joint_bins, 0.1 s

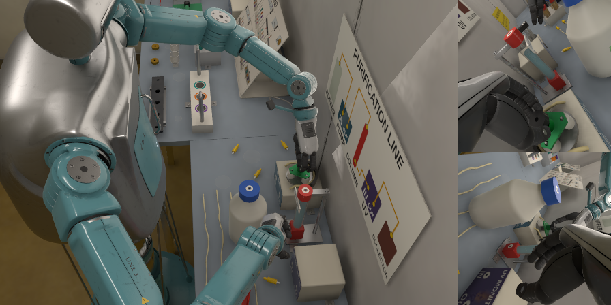R joints 65 65 -89 117 66 -29 -38, 430 -202 179, 47 -4 -88, 8 100 0, 36, tips 15 21 125, 21 72 126, 4 71 125. L joints 71 23 -88 63 105 -49 -52, 526 68 144, 0 0 -100, -18 98 0, 22, tips 15 -28 124, 22 -65 125, 4 -65 125. Torso joints 474. Base. Camera 252 -710 1146, 6 64 -77, 100 -8 1

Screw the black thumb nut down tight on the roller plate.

128 128 128 128 128 128 128 94 128 128 128 128 128 128 128 128 128 128 128 128 128 128 128 128 20 128 132 130 129 126 129 128 126 129 128 128 128 128
